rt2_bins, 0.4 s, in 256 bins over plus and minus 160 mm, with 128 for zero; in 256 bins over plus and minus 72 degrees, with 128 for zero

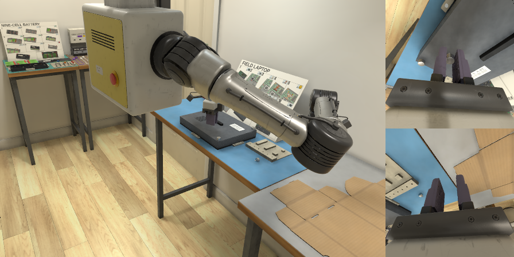R 457 -397 124, 0 0 -100, -41 -91 0, 24. L 373 22 91, 1 -1 -100, 90 43 0, 14. Base. Camera -433 -840 624, 57 70 -44, 79 -62 3

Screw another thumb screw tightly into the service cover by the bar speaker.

0 128 128 128 128 128 128 189 126 210 128 128 128 169 255 128 128 128
